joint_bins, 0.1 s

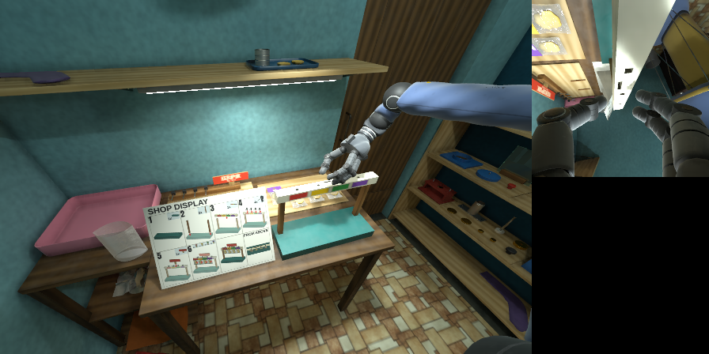R joints 118 65 -123 99 -61 57 -48, 675 -361 305, -23 73 -64, -97 -13 20, 45, tips 0 -34 176, 15 35 178, -15 32 177. Torso joints 696. Base. Head -11 37. Camera 140 -25 745, 78 -14 -61, -18 -98 -1

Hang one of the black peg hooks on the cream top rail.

125 122 133 125 131 128 134 79 128 128 128 128 128 128 128 128 128 128 128 128 128 128 128
